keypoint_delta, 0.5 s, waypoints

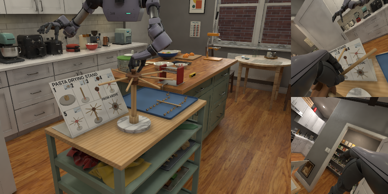R -596 141 1495, -3 78 -62, -24 -61 -75, 96, tips 15 -12 123, 26 105 124, 5 106 125, -16 106 122, -40 102 103. L -53 299 1234, -23 97 5, 97 23 -11, 5, tips 14 -38 124, 21 -57 126, 5 -57 125, -12 -43 56, -28 -40 51. Base. Camera 592, 0 34 94, 100 0 0

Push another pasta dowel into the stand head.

R501500500t500500500i500500500r500500500 L499499490498499502507502501t503483493i499509496m500507496r500501501l500500500 B500500500
